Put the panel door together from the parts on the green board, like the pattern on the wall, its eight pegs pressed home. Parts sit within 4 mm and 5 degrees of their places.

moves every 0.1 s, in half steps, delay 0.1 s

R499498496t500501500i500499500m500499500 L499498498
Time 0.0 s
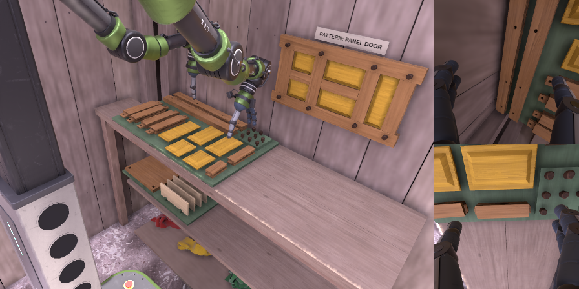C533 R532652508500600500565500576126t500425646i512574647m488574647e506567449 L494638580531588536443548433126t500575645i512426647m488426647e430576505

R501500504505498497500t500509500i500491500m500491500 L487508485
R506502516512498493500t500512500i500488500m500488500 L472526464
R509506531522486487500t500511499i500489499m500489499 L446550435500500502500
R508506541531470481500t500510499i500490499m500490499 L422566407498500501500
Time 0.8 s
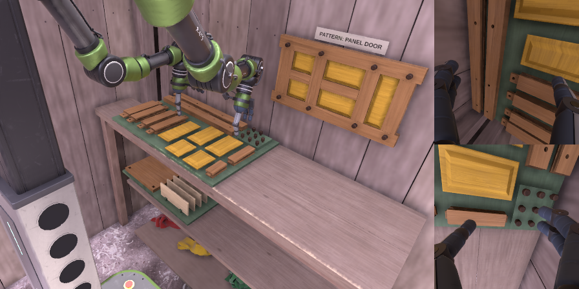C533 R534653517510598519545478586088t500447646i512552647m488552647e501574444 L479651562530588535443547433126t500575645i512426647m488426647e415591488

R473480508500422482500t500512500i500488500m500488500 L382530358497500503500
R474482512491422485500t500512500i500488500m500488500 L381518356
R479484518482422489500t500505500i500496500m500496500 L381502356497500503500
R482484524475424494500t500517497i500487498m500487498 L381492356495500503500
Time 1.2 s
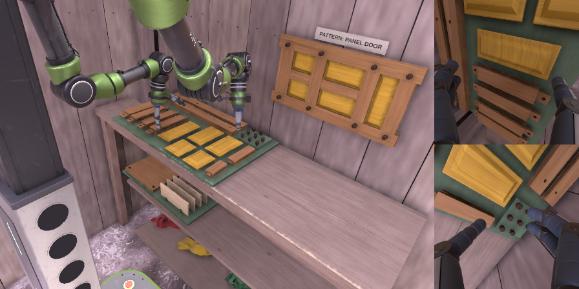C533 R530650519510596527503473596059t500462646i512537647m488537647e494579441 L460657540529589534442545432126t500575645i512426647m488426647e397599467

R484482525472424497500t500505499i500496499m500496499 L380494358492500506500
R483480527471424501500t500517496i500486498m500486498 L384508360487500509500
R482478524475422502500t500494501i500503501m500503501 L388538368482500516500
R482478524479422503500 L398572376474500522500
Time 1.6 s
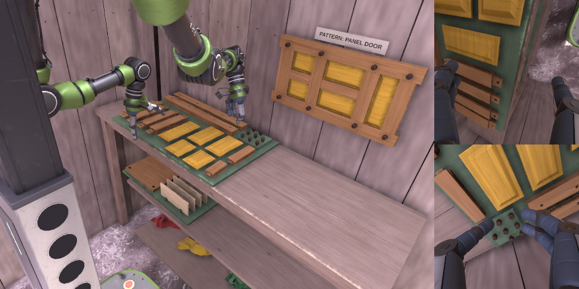C533 R527647524502599514457488590033t500476643i512526645m488526645e493572450 L438657515526592530440540430126t500575645i512426647m488426647e380599446

R482480524484420500500t500490502 L406598387469500527500
R485480527490420500500 L411614392464500530500
R485482529494418501500 L413620394464500530500
R485484529496418501500 L411620394464500530500
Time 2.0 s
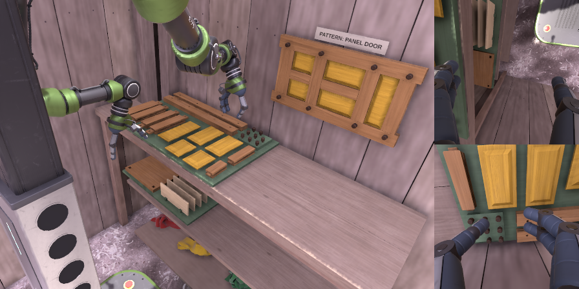C533 R524644528497600505423495563049t500466645i512532646m488532646e491566455 L422673496512598514436518425126t500575645i512426647m488426647e372597437

R483484527498418501500 L411620392466500529500
R483484527500418502500 L411620392469500525500
R483482527500418500500 L413622394474500521500
R485484527500418500500 L416626397479500518500
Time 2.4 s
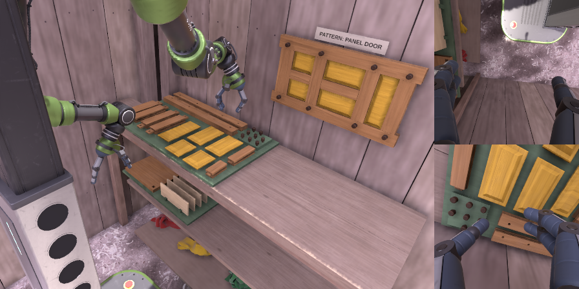C533 R521642533494600501403494523049t500466645i512532646m488532646e489569454 L408693479496600496435494424126t500575645i512426647m488426647e372597437

R487482528502418500500 L424616407486500513500
R487484528502418500500 L436596423490500508500
R487482528502418499500 L454564445495500505500
R487482528500418498500 L475534469
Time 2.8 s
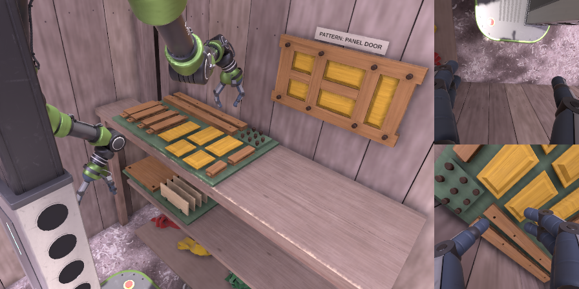C533 R519639538494600498403494477049t500466645i512532646m488532646e487572451 L396711465489599487436483425126t500575645i512426647m488426647e373597438

R489482528502420499500
R490482531502422499500
R493482527505434497500 L499500496
R495486521505448497500
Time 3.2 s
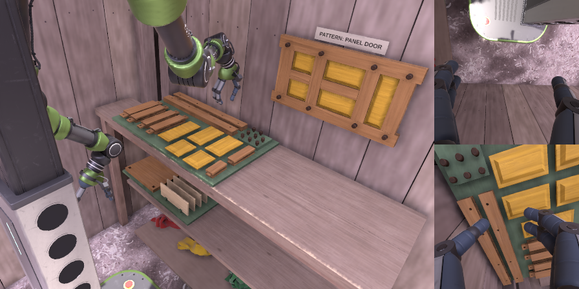C533 R517637543496600497422495438049t500466645i512532646m488532646e487573449 L394714463489598487436483425126t500575645i512426647m488426647e374598439

R499490514505466497500
R501494506502482499500
R500496500
hold
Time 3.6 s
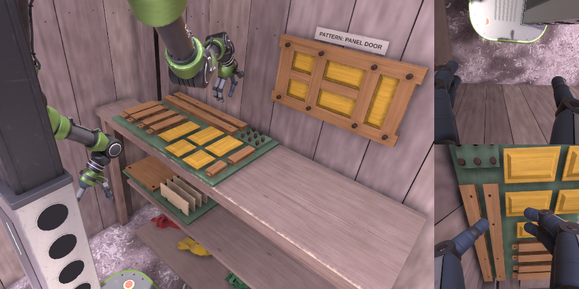C533 R517635546498600498435497424049t500466645i512532646m488532646e487574449 L393714462489598487436483425126t500575645i512426647m488426647e374598439

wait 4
R499496494 L500498498
hold
hold
hold
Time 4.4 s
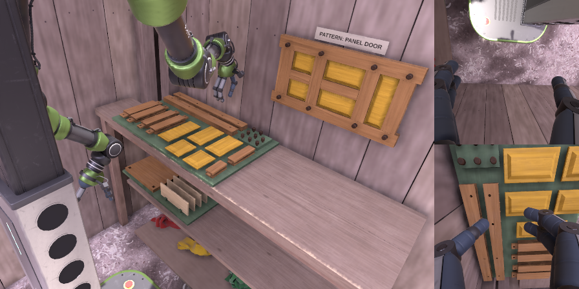C533 R517635545498600498435497424049t500466645i512532646m488532646e487574449 L394714462489598487436483425126t500575645i512426647m488426647e374598439

hold
B501503500
B502511498
B504523496
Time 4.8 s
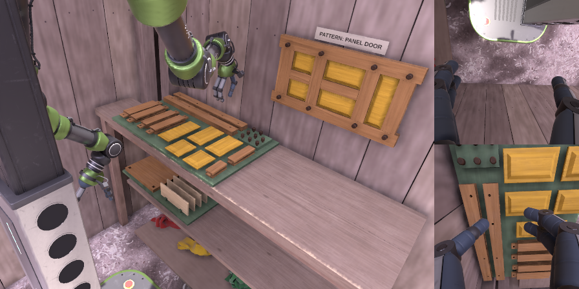C533 R517635545498600498435497424049t500466645i512532646m488532646e487574449 L393713463488598487436483425126t500575645i512426647m488426647e373598439

B506534495
B509544494
B510551493
B511556492
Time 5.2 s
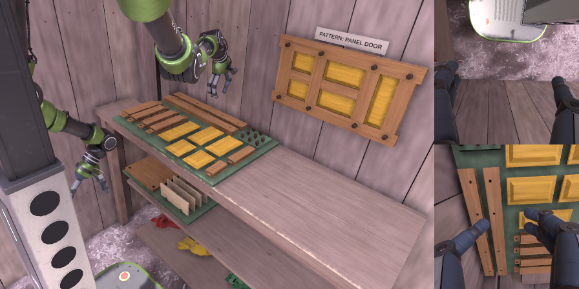C533 R509635556498600498434497425049t500466645i512532646m488532646e479574459 L385713475488598487435483426126t500575645i512426647m488426647e366598450

B511558492
B511558492
B511556492
B510551493
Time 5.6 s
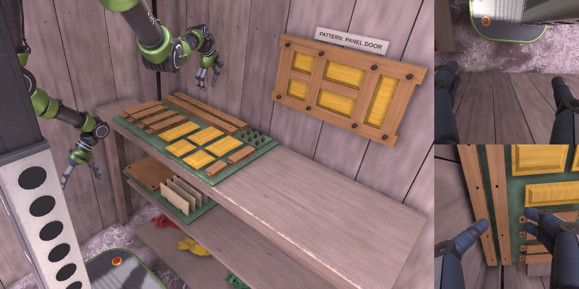C533 R498635572498600498432497426049t500466645i512532646m488532646e465574476 L372714494488598487433482428126t500575645i512426647m488426647e351598471

B508544494
B507536495
L501498494 B505526496
B503514498
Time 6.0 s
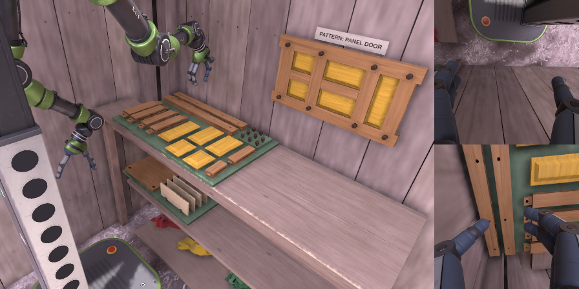C533 R488635588498600498431497428049t500466645i512532646m488532646e454574491 L360714512488598487432482429126t500575645i512426647m488426647e340598488

hold
hold
hold
hold
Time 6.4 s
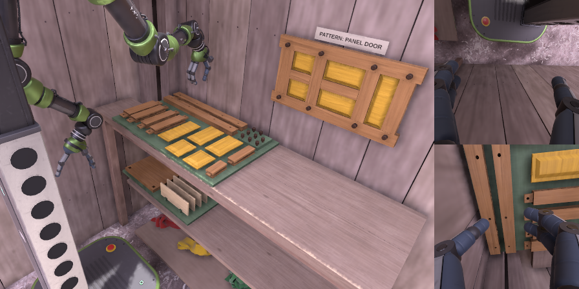C533 R488635588498600498431497428049t500466645i512532646m488532646e452575493 L360713513488598488432483429126t500575645i512426647m488426647e338597491

hold
hold
hold
hold
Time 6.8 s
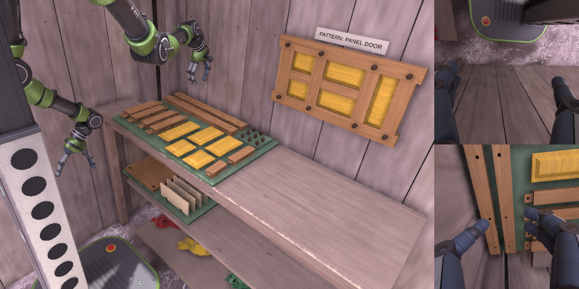C533 R487635588498600498431497428049t500466645i512532646m488532646e452574494 L359714513488598487432483429126t500575645i512426647m488426647e338598491

hold
hold
hold
hold
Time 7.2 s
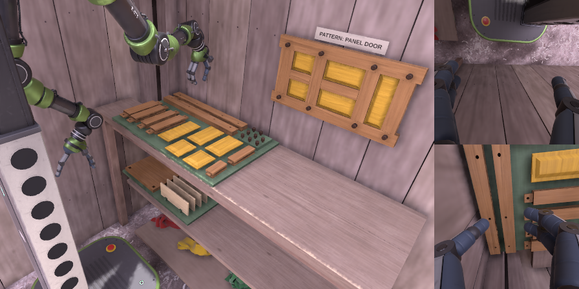C533 R487635588498600498431497428049t500466645i512532646m488532646e452574494 L359714513488598488432483429126t500575645i512426647m488426647e338598491

hold
R499502498 L500502498
R499510498e501510502 L500512498e502512500
R501526496e501526502 L500526498e500528500
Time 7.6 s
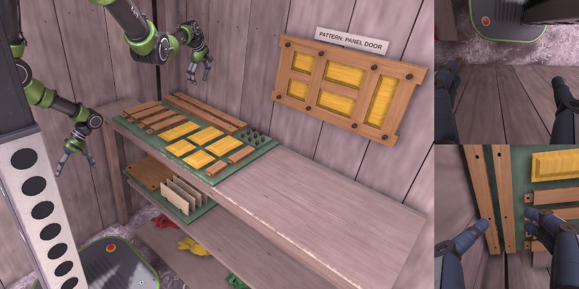C533 R487635588498600498431497428049t500466645i512532646m488532646e452574494 L359714513488598487432482429126t500575645i512426647m488426647e338598491

R501544496e501542502 L499544498e502544500
R501560496e501550502 L499560498e507554506
R500562498e501552502 L499564498e506558508
R499560498e501554502 L500562498e505558505
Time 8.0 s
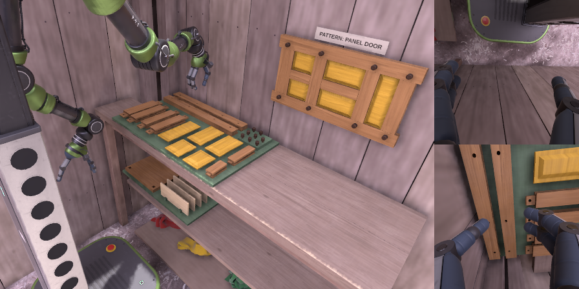C533 R487643588498600498431497428049t500466645i512532646m488532646e452580494 L359721513488598487432482429126t500575645i512426647m488426647e338603491

R499556498e500554502 L500558498e503558503
R499554498e500554502 L500556498e501556502
R499552496e501554502 L500554498e500556500
R501552496e501554502 L500554498e500556500
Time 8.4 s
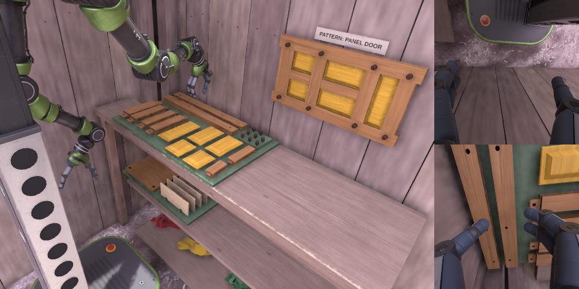C533 R487652588498600498431497428049t500466645i512532646m488532646e452588494 L359731513488598487432482429126t500575645i512426647m488426647e339612492

R500554498e501554502 L500554500e500556500
R500554498e501554502 L500554500e500556500
R499550498e500556502 L500550500e499556498
R499540498e500556500 L500540498e492552492
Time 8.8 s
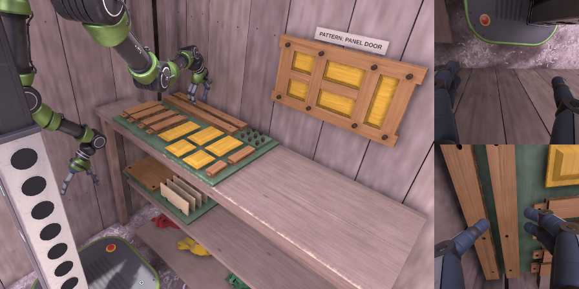C533 R487661588498600498431497428049t500466645i512532646m488532646e452597494 L359740513488598487432483429126t500575645i512426647m488426647e339621492

L499524498
hold
hold
hold
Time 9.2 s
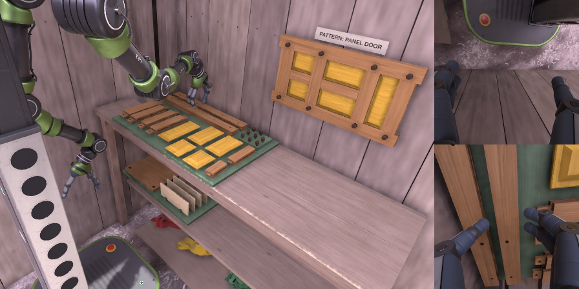C533 R487665588498600498431497428049t500466645i512532646m488532646e452604494 L359744513488598487432482429126t500575645i512426647m488426647e338628491

R500512498
R499524498
R499540498
R497548497
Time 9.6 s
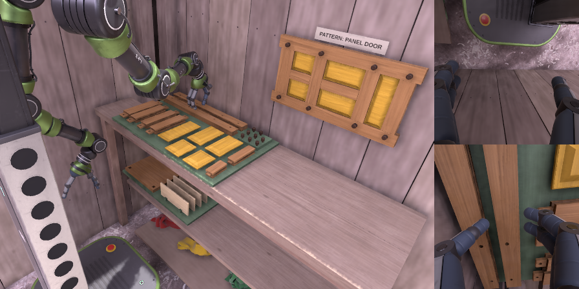C533 R487667588498600498431497428049t500466645i512532646m488532646e452604494 L359744513488598487432483429126t500575645i512426647m488426647e338628491

R499550498
R499546498
R500538498
R499528498
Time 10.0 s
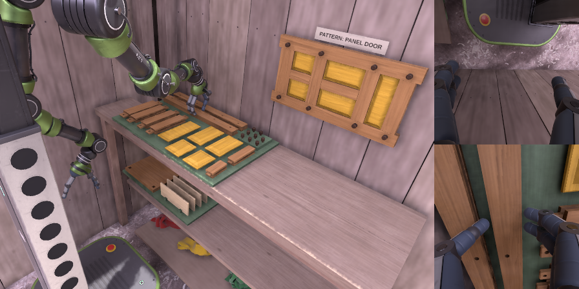C533 R487675588498600498431497428049t500466645i512532646m488532646e452603495 L359744513488598487432483429126t500575645i512426647m488426647e338628491

R499518498
L500500498
hold
hold
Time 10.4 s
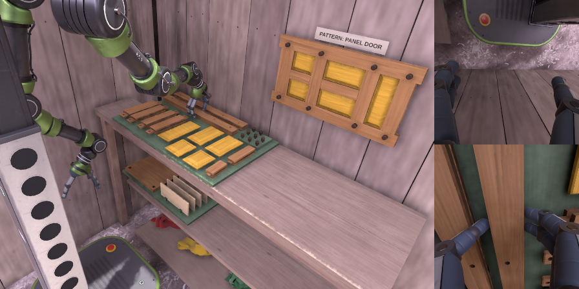C533 R487678589498600498431497428049t500467645i512532646m488532646e452602496 L359744513488598487432483429126t500575645i512426647m488426647e338628491

R501500496t500499501
Rt500503500i500496500m500496500
Rt500508500i500493500m500493500
Rt500509498i500493499m500493499
Rt500520494i500485496m500485496
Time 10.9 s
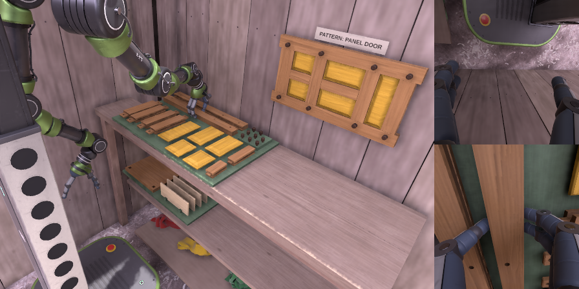C533 R487679588498600498431497428041t500471645i512529647m488529647e452602496 L359744513488598487432483429126t500575645i512426647m488426647e338628491

Rt500530487i500476492m500476492
Rt500531486i500474491m500474491
Rt500531486i500472490m500472490
R499486498
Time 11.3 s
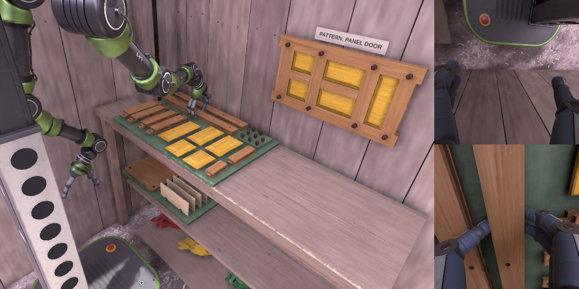C533 R487679588498600498431497428036t500475644i512527646m488527646e453602496 L359744513488598487432482429126t500575645i512426647m488426647e338628491

R499470498t500530487
R497444495
R494426490
R490422489
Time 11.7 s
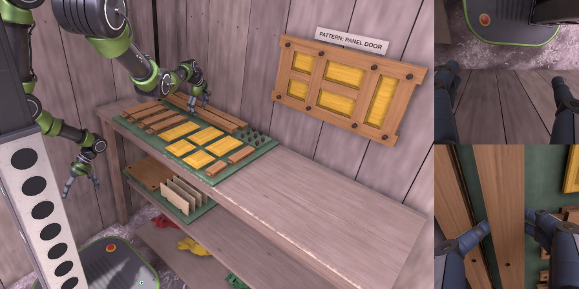C533 R487674588498600498431497428036t500475644i512527646m488527646e452603495 L359744513488598487432482429126t500575645i512426647m488426647e338628491

R491432487
R492456490
hold
hold
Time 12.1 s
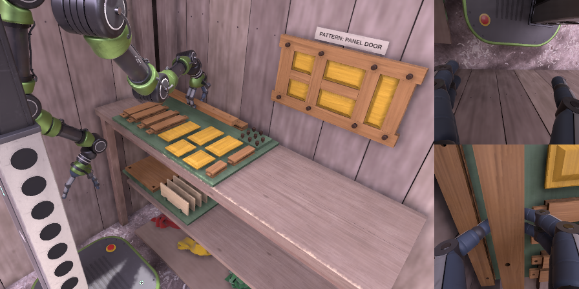C533 R486665587498600498431497428036t500475644i512527646m488527646e451606492 L359744513488598487432483429126t500575645i512426647m488426647e338628491

R500494498
hold
hold
hold
B500499500
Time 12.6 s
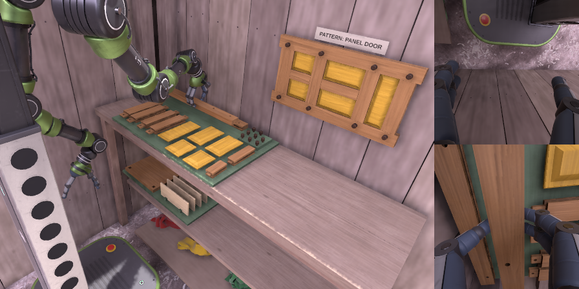C533 R486664587498600498431497428036t500475644i512527646m488527646e451606492 L359744513488598487432482429126t500575645i512426647m488426647e338628491

R499496498 B500493500
B500480499
B500465499
B500453499
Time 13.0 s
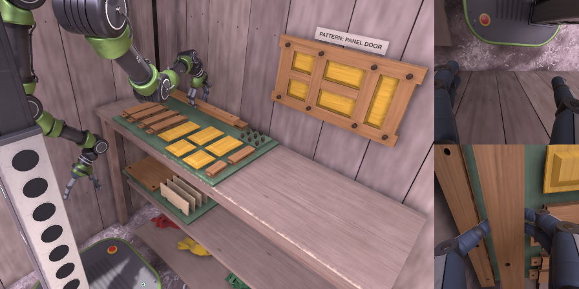C533 R487664585498600497431497428036t500475644i512527646m488527646e453606489 L361744511488598487432483429126t500575645i512426647m488426647e341628489

B500444498
B500439498
B499438498
B499442499
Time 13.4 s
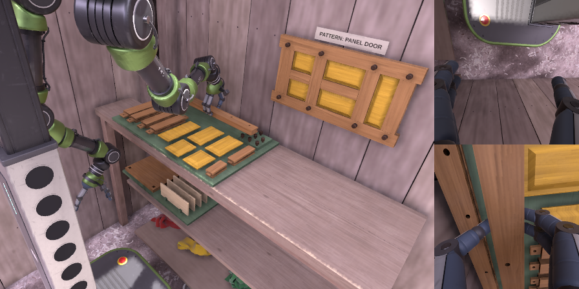C533 R508664565498600498430497428036t500475644i512527646m488527646e470607473 L381744492487598488431482430126t500575645i512426647m488426647e357628473

B500448499
B500457499
B500469498
B500484499
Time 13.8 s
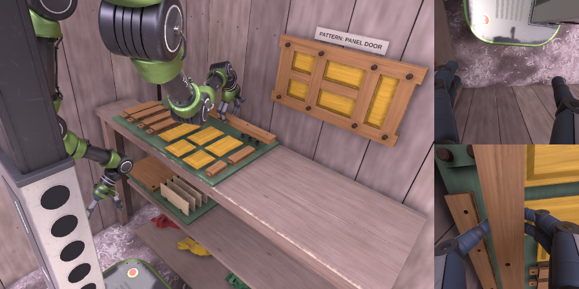C533 R522664551498600498430497429036t500475644i512527646m488527646e486606457 L395744479487598488431483430126t500575645i512426647m488426647e373628457

hold
hold
hold
hold
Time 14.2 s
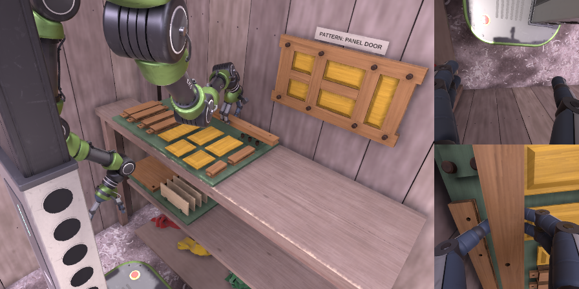C533 R524664549498600498430497429036t500475644i512527646m488527646e489606454 L398744477488598488431483430126t500575645i512426647m488426647e376628454

hold
Rt500529488
hold
hold
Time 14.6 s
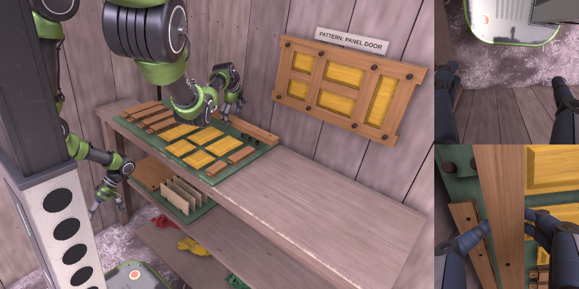C533 R525664549498600498430497429036t500475644i512527646m488527646e489606454 L398744476488598488431482430126t500575645i512426647m488426647e376628455

hold
hold
hold
hold
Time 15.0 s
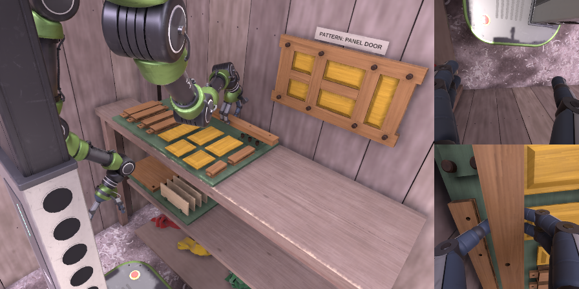C533 R525664549498600498430497429036t500475644i512527646m488527646e489606454 L398744476488598488431482430126t500575645i512426647m488426647e376628455

hold
R503496480500506500500
R508496459500514500500
R516496419500526500500
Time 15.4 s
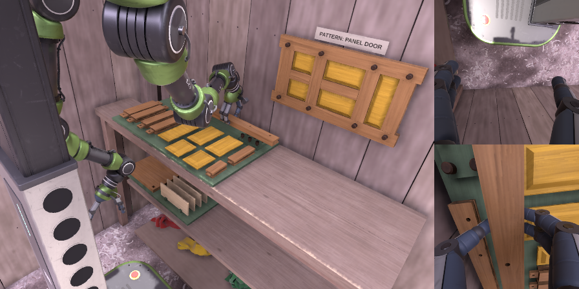C533 R525664548498600498429497430036t500475644i512527646m488527646e489607454 L398744476488598488431482430126t500575645i512426647m488426647e376628455

R523496388500538500500
R530496359500548500500
R534496344500554500500
R534496335500556500500
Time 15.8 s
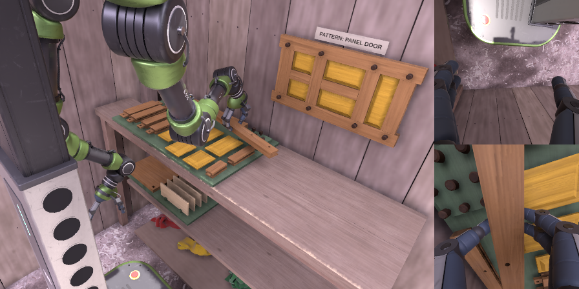C533 R528664534498600499418497443036t500475644i512527646m488527646e488615442 L398744476488598488431482430126t500575645i512426647m488426647e376628455

R534498333500558500500
R534498333500558500500
R536498336498560500500
R541496341498562500500
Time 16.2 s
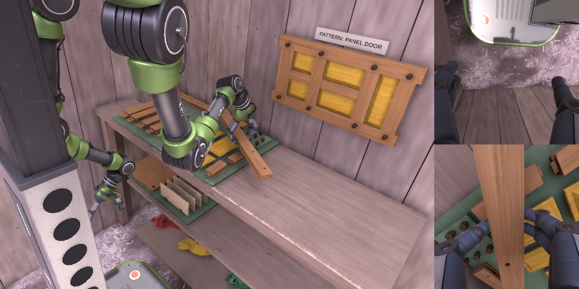C533 R533664508497600500404497471036t500475644i512527646m488527646e485624425 L398744476488598488431483430126t500575645i512426647m488426647e376628455

R547496351498566500500
R557498366498572500500
R568498381498576500500
R576498393498580500500
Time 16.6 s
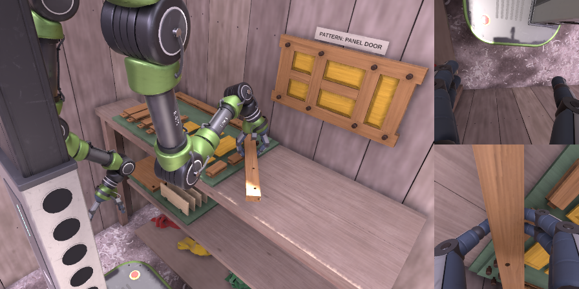C533 R542663481498600501401497511036t500475644i512527646m488527646e482628412 L398744476488598488431483430126t500575645i512426647m488426647e376628455

R578500400498582500500t500529489i500471489m500471489
R576504409498578500500
R567514418498572500500
R553534437500554500500
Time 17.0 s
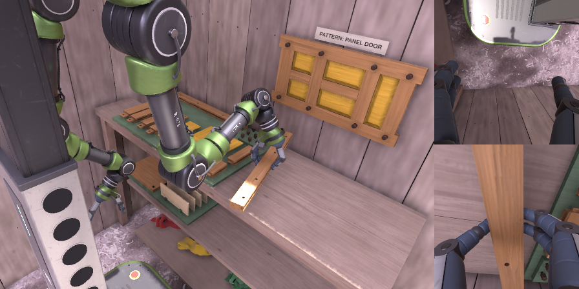C533 R554664466498600502415497552036t500474644i512526646m488526646e485628410 L398744476488598488431482430126t500575645i512426647m488426647e376628455

R535554457500538500500
R518568476
R507570489
R501562496
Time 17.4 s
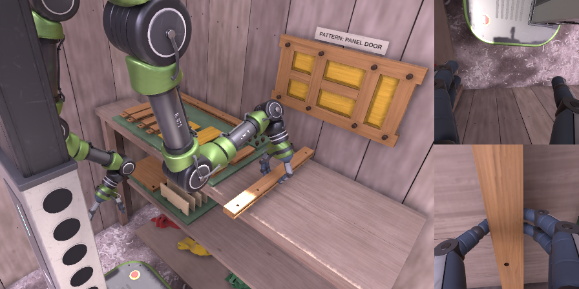C533 R560673459498600502427497569036t500474644i512526646m488526646e488628410 L398744476488598488431483430126t500575645i512426647m488426647e376628455

R499548498
R499530498
R499518498t500523492i500479493m500479493
R498508500t500508498i500493498m500493498
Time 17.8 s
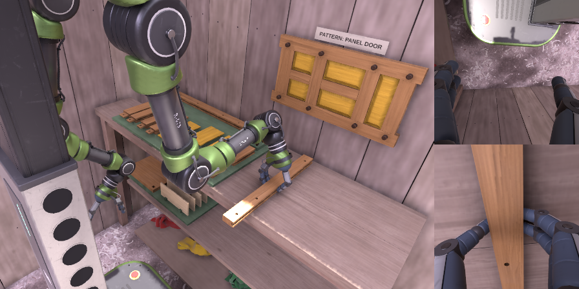C533 R560680459498600502428497569036t500474644i512526646m488526646e487628409 L398744476488598488431483430126t500575645i512426647m488426647e376628455

Rt500499500i500501500m500501500
Rt500498500i500502500m500502500
Rt500497500i500503500m500503500
Rt500497500i500504500m500504500
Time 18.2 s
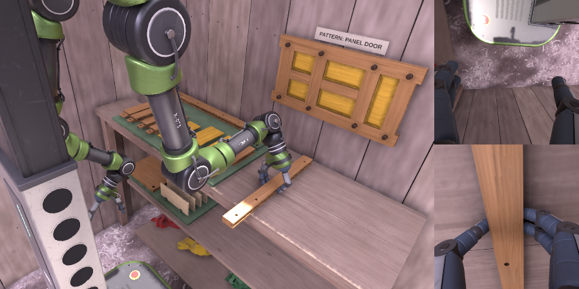C533 R560682459498600502428497569040t500471645i512528646m488528646e487628409 L398744476488598488431483430126t500575645i512426647m488426647e376628455

Rt500495500i500504500m500504500
hold
R499498498t500497501
R499492498
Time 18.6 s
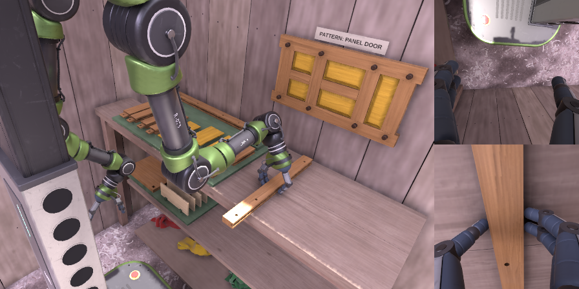C533 R560682459498600502428497569049t500467645i512532646m488532646e487628409 L398744476488598488431483430126t500575645i512426647m488426647e376628455

R499482498
R499464498
R498448500
R498436500
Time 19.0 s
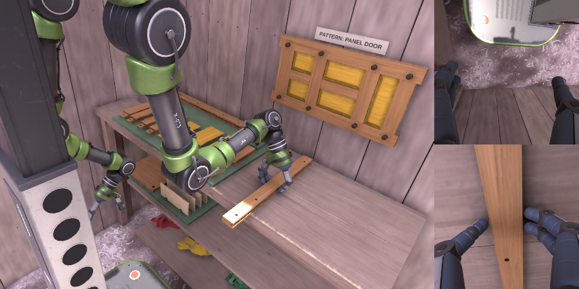C533 R560679459498600502428497569051t500465645i512533646m488533646e487628409 L398744476488598488431483430126t500575645i512426647m488426647e376628455

R498430500
R499438498
R499452498
R499470498
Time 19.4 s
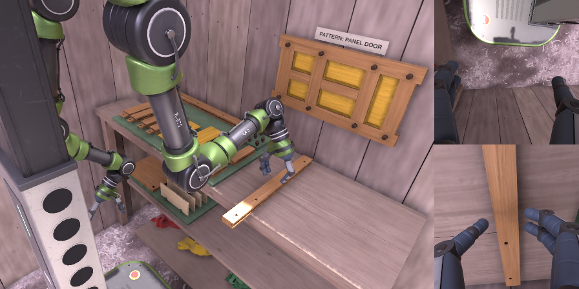C533 R560669459498600502428497569051t500465645i512533646m488533646e488628410 L398744476488598488431483430126t500575645i512426647m488426647e376628455

hold
hold
R498498500
hold
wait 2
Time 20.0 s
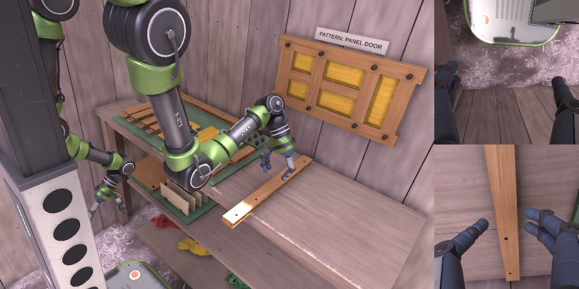C533 R560666459498600502428497569051t500465645i512533646m488533646e488628410 L398744476488598488431483430126t500575645i512426647m488426647e376628455

hold
R500500500
R500500502
hold
R498498500
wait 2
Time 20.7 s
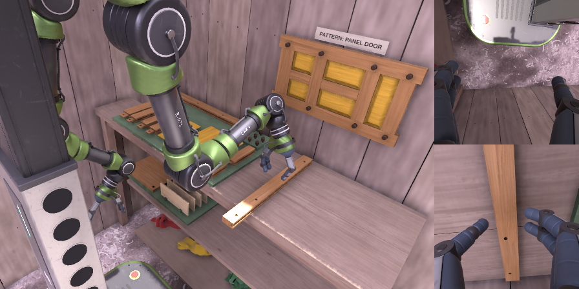C533 R560666459498600502428497569051t500465645i512533646m488533646e488628411 L398744476488598488431483430126t500575645i512426647m488426647e376628455

hold
R498500500500512498500i500501500m500501500
R498502500503524495500
R496504499512544486500
R495506497522558479500
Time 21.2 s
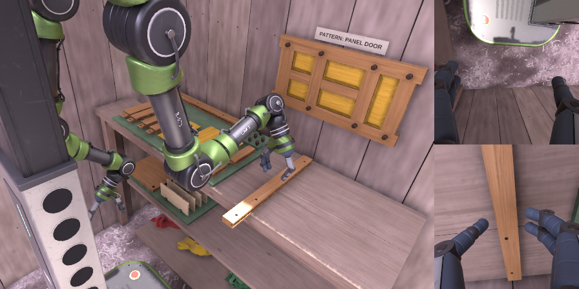C533 R560666459499600502430497571051t500465645i512533646m488533646e489628411 L398744476488598488431483430126t500575645i512426647m488426647e376628455

R495508495529568474500
R495510495535574474500
R495510495537576476500
R495510497540576479500
